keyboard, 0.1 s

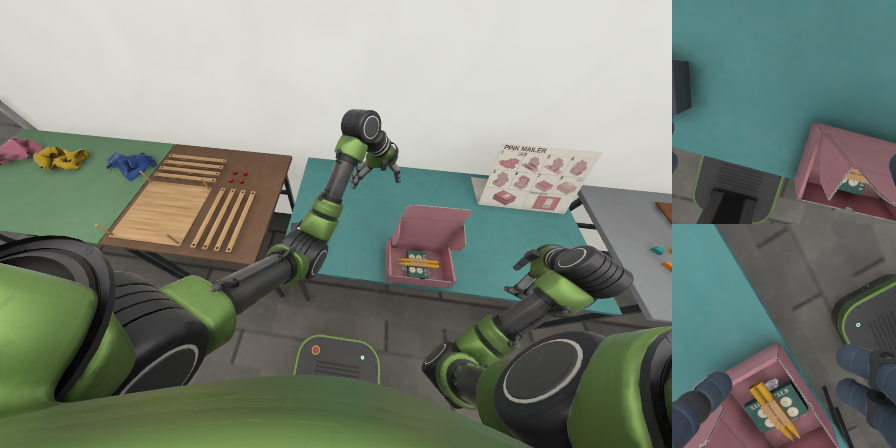R 517 623 204, 1 100 0, -53 0 -85, 64, tips 0 -41 146, 12 40 146, -12 40 147. L 135 557 513, 1 99 10, 100 -2 7, 126, tips 0 75 145, 12 -74 146, -12 -74 147. Base. Camera 1729, 0 85 53, 100 -1 0

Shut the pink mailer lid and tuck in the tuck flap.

R> d1 s1 L> d1 s1 x1 B -9 -23 -0.1
